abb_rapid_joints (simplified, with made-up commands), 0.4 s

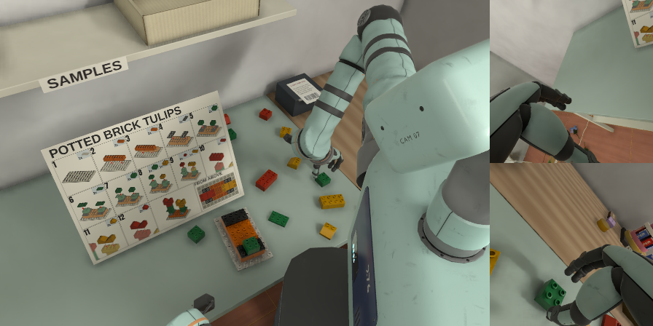R joints -7 98 -52 132 79 -91 -141, 82 -479 809, 0 0 -100, -74 -67 0, 45, tips 13 11 105, 20 68 105, 5 68 106. L joints 63 54 -62 139 82 -121 131, 386 122 986, 0 0 -100, -100 0 0, 81, tips 13 10 103, 18 -89 104, 3 -90 105. Torso joints 283. Base. Camera 226 253 1630, 7 -66 -75, -99 -16 4
T_ROB_R: MoveAbsJ [-7.3,98.1,-52.4,132.2,79.3,-91.5,-141.0], v10, fine, tool0;
T_ROB_R: g_MoveTo 44.8;
T_ROB_R: Set_thumb [12.8,10.6,104.6];
T_ROB_R: Set_index [19.9,67.9,105.3];
T_ROB_R: Set_middle [5.0,68.3,105.5];
T_ROB_L: MoveAbsJ [63.2,54.3,-61.8,139.3,81.8,-121.1,131.5], v10, fine, tool0;
T_ROB_L: g_MoveTo 80.6;
T_ROB_L: Set_thumb [12.8,10.3,103.3];
T_ROB_L: Set_index [17.8,-89.0,104.3];
T_ROB_L: Set_middle [3.4,-89.5,105.2];
Set_torso [282.6];
Set_base [0.0,0.0,0.0];

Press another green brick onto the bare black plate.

T_ROB_R: MoveAbsJ [-7.8,94.0,-53.7,129.1,75.9,-92.3,-141.1], v60, fine, tool0;
T_ROB_R: g_MoveTo 44.0;
T_ROB_R: Set_thumb [12.9,12.1,104.7];
T_ROB_R: Set_index [19.9,66.5,105.3];
T_ROB_R: Set_middle [5.0,66.8,105.5];
